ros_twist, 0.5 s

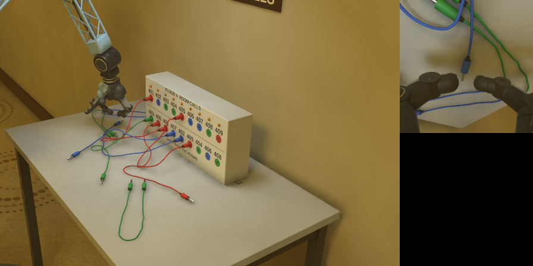R 655 265 61, 14 24 -96, -72 69 7, 20, tips 0 -23 158, 30 119 162, 0 20 160, -30 125 157. Base. Camera 136 -1589 888, 40 81 -43, 90 -43 3

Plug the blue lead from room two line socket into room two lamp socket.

twist: {linear: {x: -0.006, y: 0.005, z: -0.027}, angular: {x: 0.00, y: 0.00, z: -0.15}}
gripper: {position: 0.020}
thumb: {thumb_x: 0.000, thumb_y: 0.000, thumb_z: 0.000}
index: {index_x: 0.000, index_y: 0.000, index_z: 0.000}
middle: {middle_x: 0.000, middle_y: 0.000, middle_z: 0.000}
ring: {ring_x: 0.000, ring_y: 0.000, ring_z: 0.000}
cmd_vel: {linear: {x: 0.000, y: 0.000}, angular: {z: 0.000}}
